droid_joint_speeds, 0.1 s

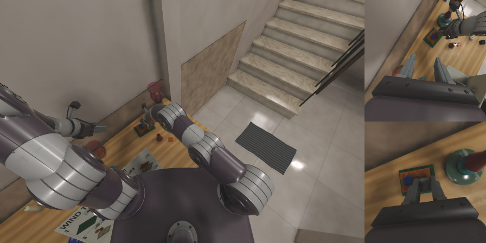R joints -42 89 -15 70 146 -6 40, 530 221 74, 42 30 -86, 57 -82 0, 30. L joints 52 8 29 114 62 36 50, 361 388 307, 50 -21 -84, -39 -92 -1, 48. Torso joints 810. Base. Camera 10 1 892, 53 -2 -85, -3 -100 0

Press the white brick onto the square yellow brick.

[-0.01, -0.01, -0.01, 0.03, -0.22, -0.02, 0.19, 0.45, 0.00, -0.01, 0.00, 0.00, 0.00, 0.00, 0.00, 0.49, 0.000, 0.000, 0.000, 0.00]
